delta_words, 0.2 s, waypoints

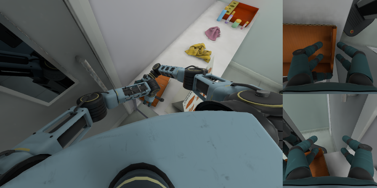R -28 639 309, -69 38 -62, -65 6 76, 61, tips 19 -38 131, 19 38 131, -19 38 131, -19 -40 132. L 60 676 246, -1 100 -1, -48 -1 -88, 34, tips 18 25 131, 19 -25 131, -19 -26 131, -19 25 131. Base. Head -17 66. Camera 717, 0 91 41, 100 0 0

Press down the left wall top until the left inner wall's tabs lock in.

R right 1 down 13 tipaway 3 tipleft 1 open 1t500500500i500500500m500500500r500511501 L right 1 up 7 away 5 tipaway 0 open 1t500500500i500500500m500501500r500500500 B500500500 E501499
